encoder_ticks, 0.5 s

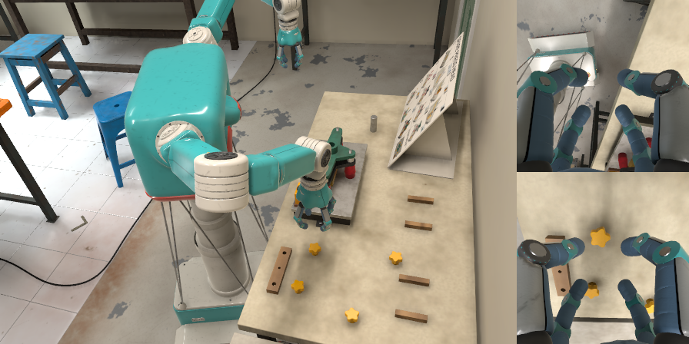R joints 117 88 -123 131 -80 63 -63, 343 -337 122, 0 0 -100, 47 -88 0, 49, tips 0 -31 123, 31 0 123, 0 31 123, -31 0 123. L joints 103 93 -87 130 -69 85 96, 337 323 212, -1 0 -100, 77 63 -1, 41, tips 0 27 123, 27 0 123, 0 -27 123, -27 0 124. Torso joints 395. Base. Camera 290 -1119 983, -7 75 -66, 99 -2 -13
3384,3050,646,3542,1136,2768,1337,49,0,-31,123,31,0,123,0,31,123,-31,0,123,3222,3102,1064,3528,1266,3011,3137,41,0,27,123,27,0,123,0,-27,123,-27,0,124,395,0,0,2048

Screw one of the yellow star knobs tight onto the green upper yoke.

3333,3036,636,3541,1085,2727,1280,49,0,-31,123,31,0,123,0,31,123,-31,0,123,3221,3100,1063,3524,1266,3011,3136,41,0,27,124,28,0,123,0,-27,123,-27,0,123,395,-2,0,2047
